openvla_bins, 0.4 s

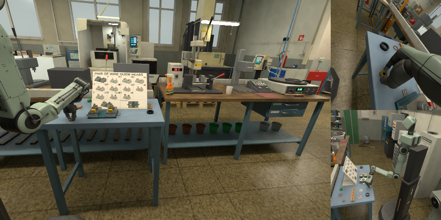R -602 50 995, -5 93 37, -88 -21 42, 9, tips 19 36 148, 21 75 149, 8 52 80, -13 49 71. Base. Camera 1320, 5 -93 -37

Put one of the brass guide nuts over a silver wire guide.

131 109 123 128 128 128 0 128 128 128 128 128 128 128 129 127 128 129 126 128 128 128
